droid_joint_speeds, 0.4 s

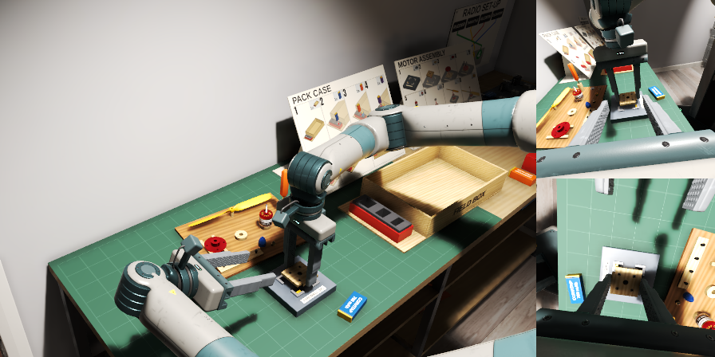R joints 62 30 -75 108 -113 98 14, 540 -115 56, -1 0 -100, 86 -51 -1, 57. L joints 49 10 -32 59 -80 104 -85, 610 -9 137, -49 -79 -37, -85 53 0, 70. Torso joints 749. Base. Camera 392 681 835, 23 -80 -56, -95 -31 5

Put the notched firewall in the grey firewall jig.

[-0.02, -0.01, -0.02, -0.04, -0.03, -0.02, -0.02, 0.59, 0.00, 0.00, 0.00, 0.00, 0.00, 0.00, 0.00, 0.46, 0.000, 0.000, 0.000, 0.000]
